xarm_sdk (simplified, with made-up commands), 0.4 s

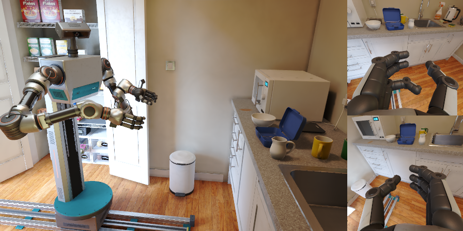R 683 -311 1087, 76 56 -31, 59 -81 -1, 19, tips 0 -19 145, 23 18 146, 0 17 146, -23 17 147. L 596 46 1084, 95 -9 -31, -9 -100 0, 38, tips 0 57 145, 23 -1 142, 0 1 140, -23 22 98. Base. Camera 1211 -1288 1493, -33 89 -32, 94 35 1
right.set_servo_cartesian([683.1, -310.9, 1087.3, -178.4, -71.9, 34.8])
right.set_gripper_position(126)
right.move_thumb(0.0, -19.0, 144.7)
right.move_index(23.0, 17.9, 146.3)
right.move_middle(0.0, 17.4, 146.4)
right.move_ring(-23.0, 17.5, 146.6)
left.set_servo_cartesian([595.6, 45.9, 1084.4, 179.8, -72.2, -5.1])
left.set_gripper_position(256)
left.move_thumb(0.0, 56.6, 144.7)
left.move_index(23.0, -0.9, 141.5)
left.move_middle(0.0, 0.8, 140.4)
left.move_ring(-23.0, 21.6, 97.8)
base.move(0.0, 0.0, 0.0)

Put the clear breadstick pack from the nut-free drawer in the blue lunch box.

right.set_servo_cartesian([683.7, -311.2, 1086.9, -178.3, -71.8, 34.7])
right.set_gripper_position(131)
right.move_thumb(0.0, -19.5, 144.8)
right.move_index(23.0, 18.2, 146.1)
right.move_middle(0.0, 17.1, 146.1)
right.move_ring(-23.0, 17.3, 146.0)
left.set_servo_cartesian([596.1, 45.6, 1084.1, 179.8, -72.2, -5.2])
left.set_gripper_position(253)
left.move_thumb(0.0, 56.2, 144.8)
left.move_index(23.0, -0.7, 141.5)
left.move_middle(0.0, 1.0, 140.0)
left.move_ring(-23.0, 21.5, 98.1)
base.move(-99.3, -23.3, -0.3)
